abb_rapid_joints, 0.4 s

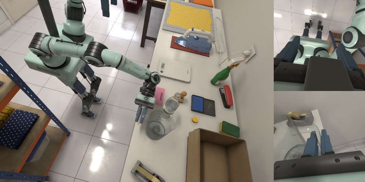R joints 0 63 -1 51 -89 92 -53, 542 -392 89, -6 -94 -33, -99 10 -10, 13. L joints -60 27 -14 54 -12 110 42, 294 -47 406, 0 0 -100, 0 -100 0, 94. Torso joints 326. Camera 526 -671 769, -4 54 -84, 97 23 10
T_ROB_R: MoveAbsJ [-0.3,63.4,-0.8,51.0,-89.1,91.7,-53.3], vmax, fine, tool0;
T_ROB_R: g_MoveTo 12.7;
T_ROB_L: MoveAbsJ [-59.9,26.8,-14.1,54.3,-12.1,110.1,42.5], vmax, fine, tool0;
T_ROB_L: g_MoveTo 94.0;
Set_torso [325.8];

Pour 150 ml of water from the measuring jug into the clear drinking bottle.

T_ROB_R: MoveAbsJ [-0.3,63.4,-0.9,51.2,-89.3,91.6,-52.6], vmax, fine, tool0;
T_ROB_R: g_MoveTo 0.0;
